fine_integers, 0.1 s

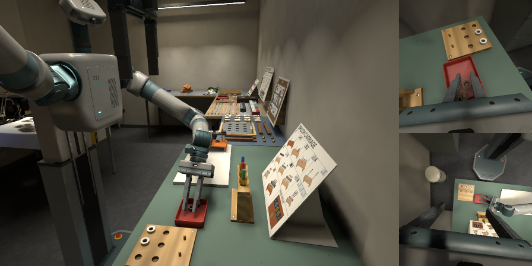R 463 -348 512, 0 0 -100, 0 100 0, 128. L 513 -177 30, -8 -58 -81, -99 13 0, 28. Base. Camera 698 -831 528, -20 93 -30, 98 20 -3
46283,-34789,51174,-11,-31391,2,12800,51255,-17668,3002,17212,-19667,5607,2792,0,0,0

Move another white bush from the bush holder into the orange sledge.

46295,-34794,51167,-10,-31393,28,12800,51267,-17448,4191,17207,-19667,5629,2792,1,2,3
